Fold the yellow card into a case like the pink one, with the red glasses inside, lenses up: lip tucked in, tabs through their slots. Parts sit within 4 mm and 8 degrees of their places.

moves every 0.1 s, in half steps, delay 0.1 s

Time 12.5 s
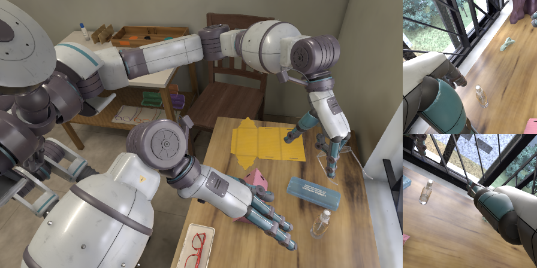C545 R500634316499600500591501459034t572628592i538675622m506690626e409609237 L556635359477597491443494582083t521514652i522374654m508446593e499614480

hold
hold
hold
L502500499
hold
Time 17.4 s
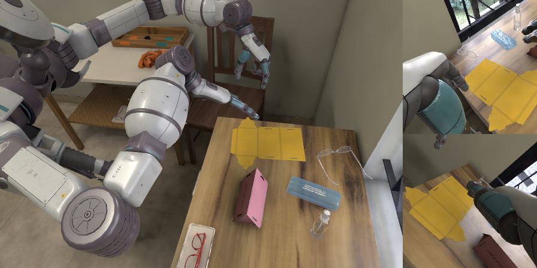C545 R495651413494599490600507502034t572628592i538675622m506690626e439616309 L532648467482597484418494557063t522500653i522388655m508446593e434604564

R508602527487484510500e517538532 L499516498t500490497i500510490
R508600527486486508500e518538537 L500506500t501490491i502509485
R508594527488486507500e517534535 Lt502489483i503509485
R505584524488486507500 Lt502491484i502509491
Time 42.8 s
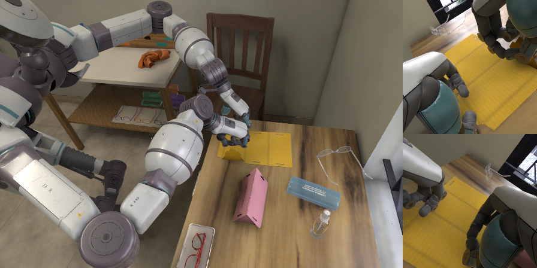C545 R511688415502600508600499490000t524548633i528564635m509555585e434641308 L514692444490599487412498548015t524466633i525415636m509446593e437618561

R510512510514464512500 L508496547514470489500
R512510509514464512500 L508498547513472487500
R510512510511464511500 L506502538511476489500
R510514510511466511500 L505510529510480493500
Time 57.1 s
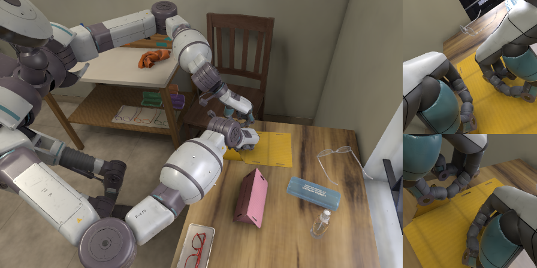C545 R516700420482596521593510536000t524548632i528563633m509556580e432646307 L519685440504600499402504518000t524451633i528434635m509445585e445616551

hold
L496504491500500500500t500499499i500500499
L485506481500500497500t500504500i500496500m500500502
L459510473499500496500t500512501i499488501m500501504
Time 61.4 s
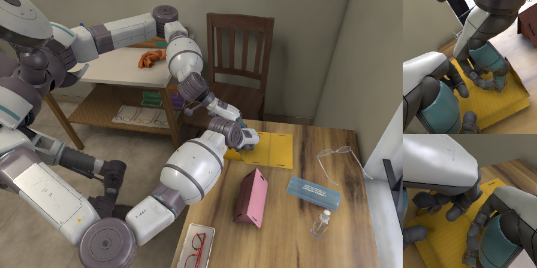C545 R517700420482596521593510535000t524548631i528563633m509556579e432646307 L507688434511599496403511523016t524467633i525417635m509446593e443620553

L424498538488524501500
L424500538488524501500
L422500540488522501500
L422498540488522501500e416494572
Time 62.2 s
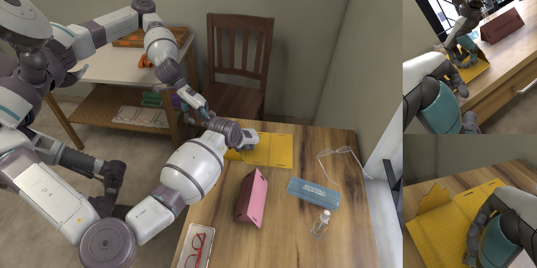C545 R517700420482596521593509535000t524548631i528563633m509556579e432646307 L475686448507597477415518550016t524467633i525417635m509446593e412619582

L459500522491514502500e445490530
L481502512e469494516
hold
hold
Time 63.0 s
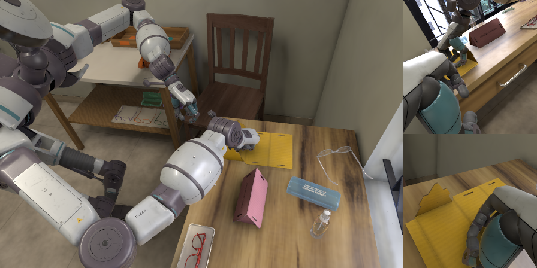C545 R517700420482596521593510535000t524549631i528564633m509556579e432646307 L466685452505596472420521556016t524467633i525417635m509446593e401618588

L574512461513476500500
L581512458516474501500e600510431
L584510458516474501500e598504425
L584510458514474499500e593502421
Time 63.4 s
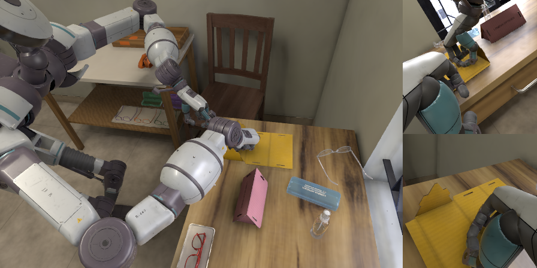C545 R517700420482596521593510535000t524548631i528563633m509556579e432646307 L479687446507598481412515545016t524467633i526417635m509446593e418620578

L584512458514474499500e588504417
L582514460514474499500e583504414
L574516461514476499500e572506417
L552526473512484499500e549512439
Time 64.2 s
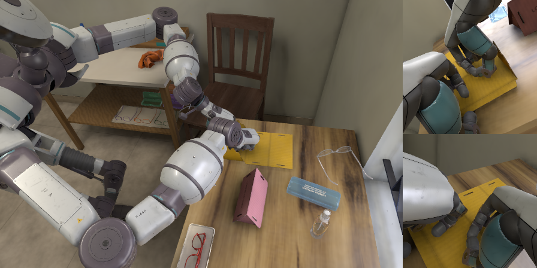C545 R517700420482596521593510535000t524548631i528563633m509556579e432646307 L503695434510599497403510522016t524467633i525417635m509446593e443623552

L513510497
L516504498
L516504498
L516506498
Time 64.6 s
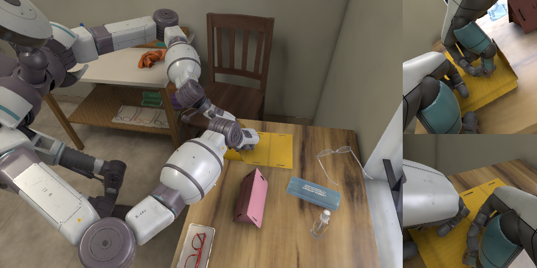C545 R517700420482596521593510535000t524549631i528564633m509556579e432646307 L505697433510599497403510522016t524468633i526417635m509446593e444624551

L514506499
Lt500498499
Lt500497499
L512508499
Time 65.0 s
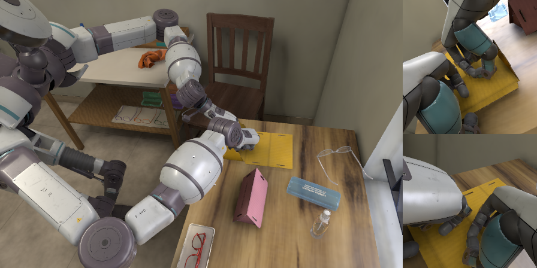C545 R517700420482596521593510535000t524549632i528564633m509556579e432646307 L506696433510599497403511523018t524469634i525417635m509446593e444624551

Lt500496499
hold
Lt500496499
L508504501
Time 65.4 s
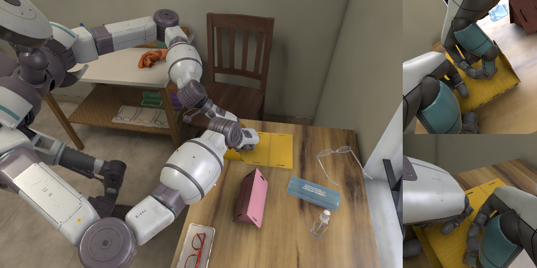C545 R517700420482596521593510535000t524549632i528564633m509556579e432646307 L507697433510599497403511522017t524468633i525417635m509446593e444625551

L512500499
L513496497
L512494499
L509492498t500496500
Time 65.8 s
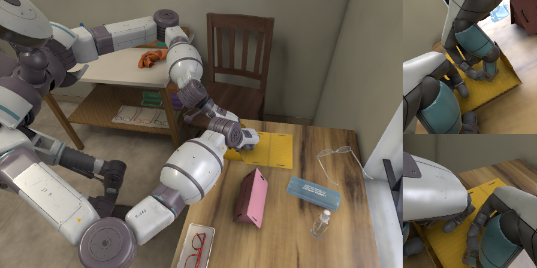C545 R517700420482596521593510535000t524549632i528564633m509556579e432646307 L508696433510599497403511522016t524468633i526417635m509446593e444624550

L507492500
L509492498
L512492499
L513492497t500497498
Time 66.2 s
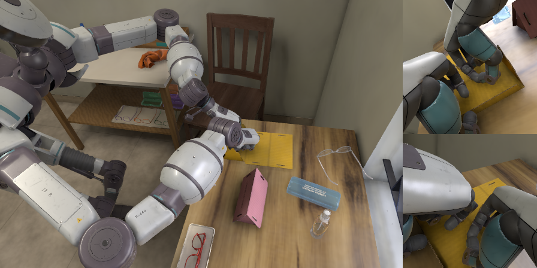C545 R517700420482596521593510535000t524549631i528564633m509556579e432646307 L508695433510599497403511522015t524467634i526417635m509446593e445624550

L515494496
L518496497
L520498497e507490492
L520500497
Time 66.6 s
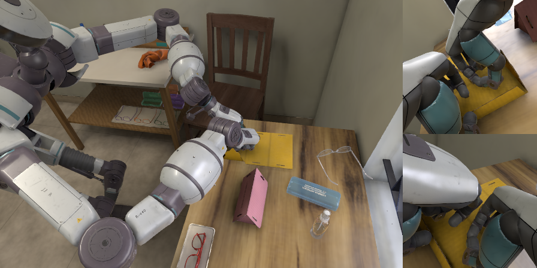C545 R517700420482596521593510535000t524549631i528564633m509556579e432646307 L510693432510599497403511522016t524468634i526417635m509446593e445623549

L519502495
L518504497t501499500
L518506497
L512500499t501501500
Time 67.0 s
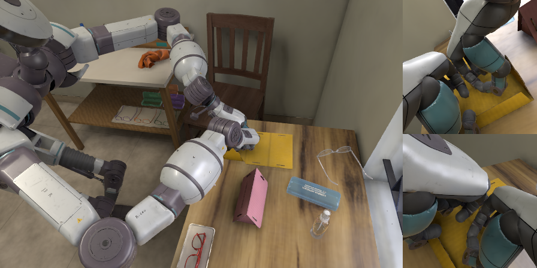C545 R517700420482596521593510535000t524549631i528564633m509556579e432646307 L514693431510599497403510522013t524465632i526417635m509446593e446622548

L501494502t500502501i500499500
L489484506500502500500
L477478510500504500500t500502501
L460480520496510501500e472484542
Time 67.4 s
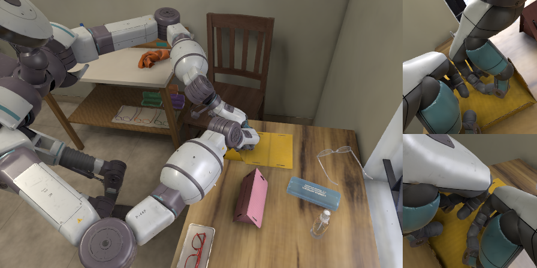C545 R517700420482596521593510535000t524549631i528564633m509556579e432646307 L514691432510599497403511523014t525466633i526416635m509446593e446621549

L440488531490518500500e450492566
L429496539488522501500e437498576
L423498541488522501500e430500579
L423498541488522501500e424498578
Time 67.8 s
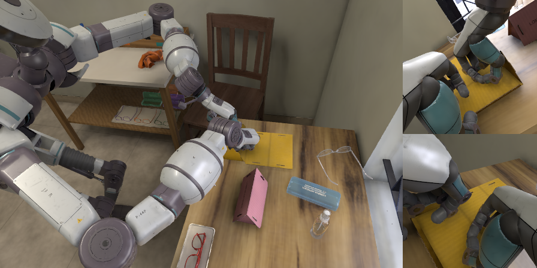C545 R517700420482596521593510535000t524549631i528564633m509556579e432646307 L502687437510599491406513532016t525467633i526416635m509446593e437620560

L423498541487524503500e419498575
L423500541487524503500e415496573
L423500541487524503500e413496567
L423498541488524501500e410492564
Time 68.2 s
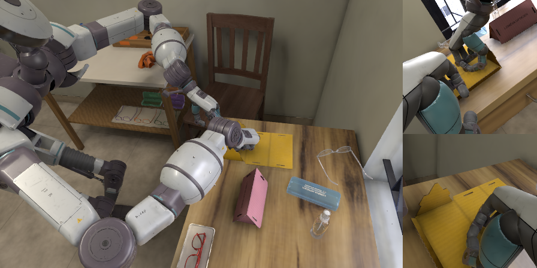C545 R517700420482596521593510535000t524549631i528564633m509556579e432646307 L488686444509598483412515544016t525467633i526416635m509446593e421619576

L426498542488524501500e409486559
L438500535490520503500
L457502526492514503500
L478502514494508502500
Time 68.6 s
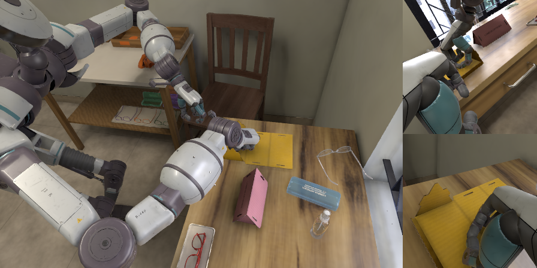C545 R517700420482596521593510535000t524549631i528564633m509556579e432646307 L470685453505596474421520558016t525467633i526416635m509446593e403617587

hold
L500504500
hold
hold
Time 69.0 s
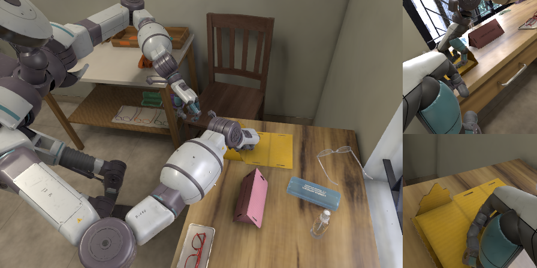C545 R517700420482596521593510535000t524549631i528564633m509556579e432646307 L467685454504596471423522560016t525467633i526416635m509446593e399617589

hold
hold
L503500500
hold
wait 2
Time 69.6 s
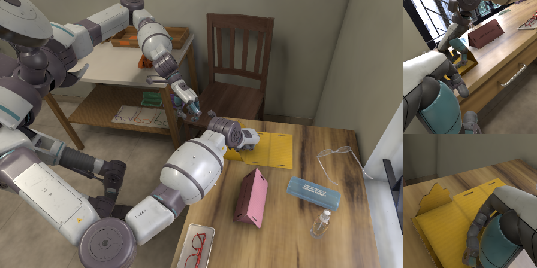C545 R517700420482596521593510535000t524549631i528564633m509556579e432646307 L467685454504596471423521560016t525467633i526416635m509446593e399617589

L517504492503494500500
L534508482507488502500
L556512467511482501500
L571512458513476500500e592512442
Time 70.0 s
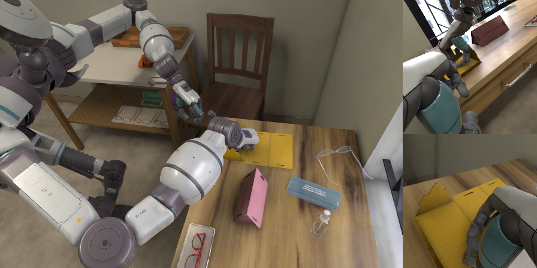C545 R517700420482596521593510535000t524549631i528564633m509556579e432646307 L471686452504596474420519556016t525467633i526416635m509446593e403618587

L578512453514472499500e600508433
L580512454517470499500
L580512454517470499500
L580514454516470498500
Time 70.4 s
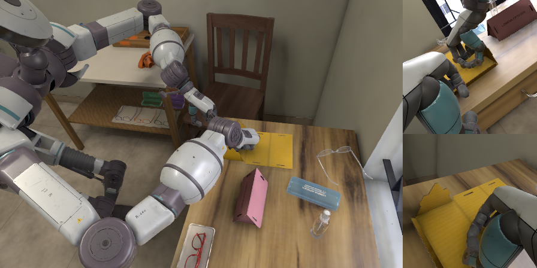C545 R517700420482596521593510535000t524549631i528564633m509556579e432646307 L487688443508599485410513541016t525467633i526416635m509446593e422620574

L574516456514472499500e584506413
L568520461514476499500e574502416
L548528474510484500500e548508441
L526536485506490498500e524520466
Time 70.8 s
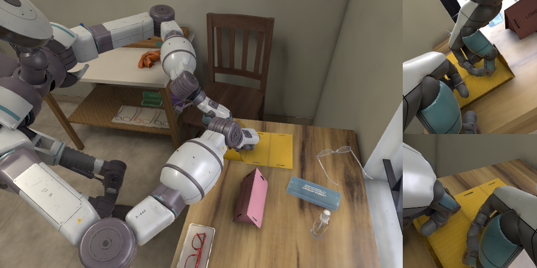C545 R517700420482596521593510535000t524549631i528564633m509556579e432646307 L499690436509599495404510527016t525467633i526416635m509446593e440621557

L513536497e509518486
L510528497
L513516497
L513510497
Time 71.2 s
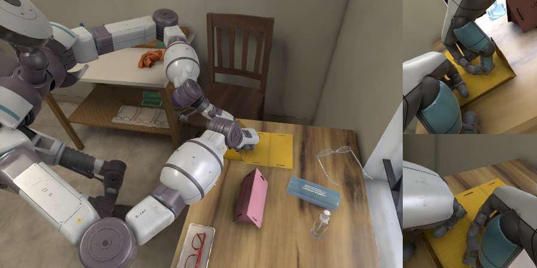C545 R517700420482596521593510535000t524549631i528564633m509556579e432646307 L503697434510599498403510523016t525467633i526416635m509446593e443624552

L514506499t499500500
L516506498
L514506499
L510506500
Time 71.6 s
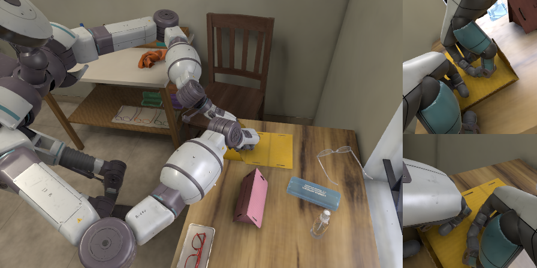C545 R517700420482596521593510535000t524549631i528564633m509556579e432646307 L506697433510599498403510523016t524467633i526416635m509446593e444625551

L507506500
Lt500501501
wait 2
L506506501
L507506500
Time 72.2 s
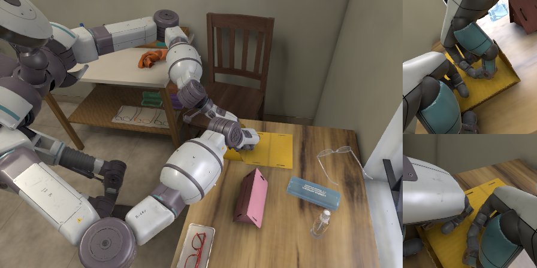C545 R517700420482596521593510535000t524549631i528564633m509556579e432646307 L507697433510599498403510523016t524467633i526416635m509446593e444625551

hold
Lt501500501
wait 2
L507506500
L512502499
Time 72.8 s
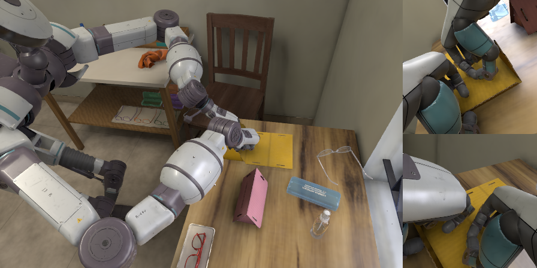C545 R517700420482596521593510535000t524549631i528564633m509556579e432646307 L507697433510599498403510523016t524468633i526416635m509446593e444625551

L512498499
L509496498
L506494498
L508492497
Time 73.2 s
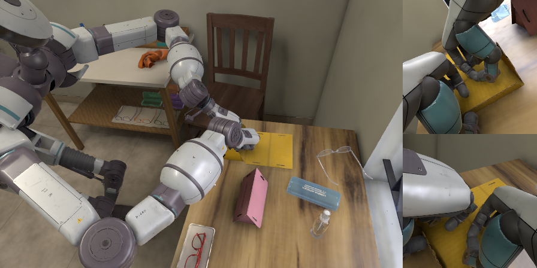C545 R517700420482596521593510535000t524549631i528564633m509556579e432646307 L508696433510599498403510523017t524468634i526416635m509446593e445625550

L509492498t500498499
L512494499
L513496497
L515498496e507488492
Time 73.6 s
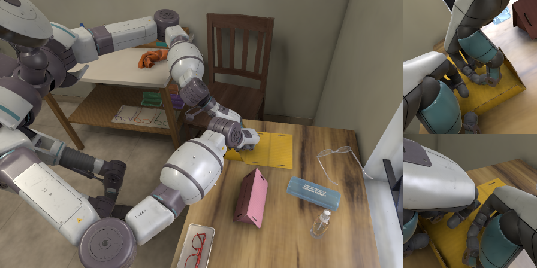C545 R517700420482596521593510535000t524549631i528564633m509556579e432646307 L509694433510599498403511523017t524469634i526416635m509446593e445624550

L518500497t500497499e507490492
L519500498t500496498
L519504498
L519504498t500496499
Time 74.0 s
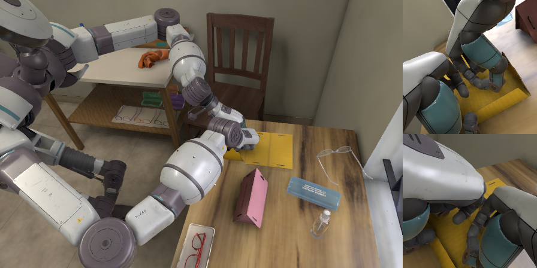C545 R517700420482596521593510535000t524549631i528564633m509556579e432646307 L512693432510599498403511523017t524469634i526416635m509446593e446623549

L518506497t500497499
L516506498
L509500498t500499500
L497492500t500501501
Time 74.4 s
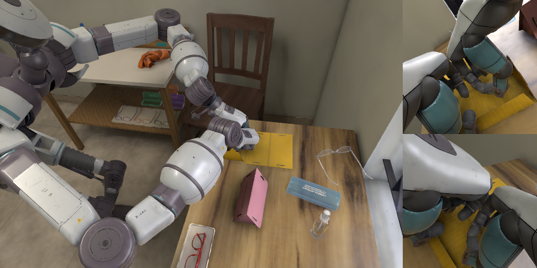C545 R517700420482596521593510535000t524549631i528564633m509556579e432646307 L515693431510599498403511523013t524464632i526416635m509446593e447623548

L485484504498502501500t500502501
L473478511498506501500t500502501
L454482522496512501500t500502501e466488548
L437490533491518502500e450490566
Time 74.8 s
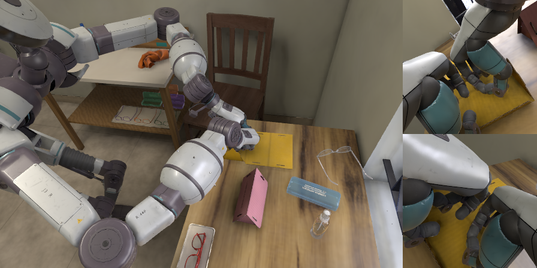C545 R517700420482596521593510535000t524549631i528564633m509556579e432646307 L512690432510599497404511524014t524466633i526416635m509446593e445621550

L428496540488520501500t500501500e435494580
L424498543488522501500e428498580
L424498543488524501500e421500581
L422498542487524503500e417496576
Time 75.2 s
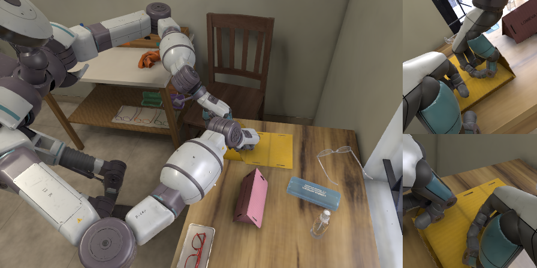C545 R517700420482596521593510535000t524549631i528564633m509556579e432646307 L497687439510599489408513536016t524467633i526416635m509446593e433620565

L422498542487524503500e413492574
L424498543487524503500e411490568
L424498543487524503500e409490562
L426498542488522501500e410490557
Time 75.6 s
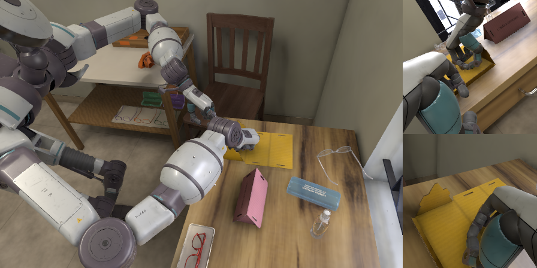C545 R517700420482596521593510535000t524549631i528564633m509556579e432646307 L481686448507598479415517550016t524467633i526416635m509446593e416619580

L440500533490518503500e428490540
L460502523492514503500
L481502512
hold
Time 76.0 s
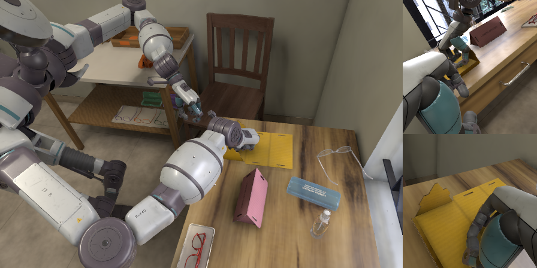C545 R517700420482596521593510535000t524549631i528564633m509556579e432646307 L468686454504596472422521560016t524467633i526416635m509446593e400617589

hold
hold
Lt505498501i499496502m500500501
Lt531483503i499479510m499500518
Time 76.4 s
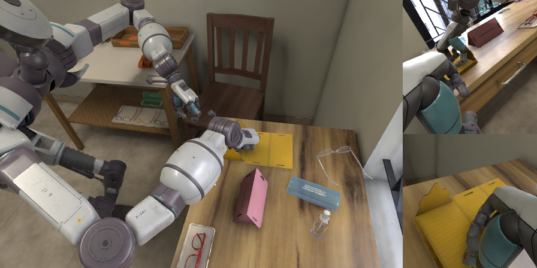C545 R517700420482596521593510535000t524549631i528564633m509556579e432646307 L467686455503596472423520560016t524467633i526416635m509446593e399617589

Lt553460494i503439505m497464555
Lt553440477i510421486m497399551
Lt526432462i509443480m499377512
Lt493443463i509475484m501413480
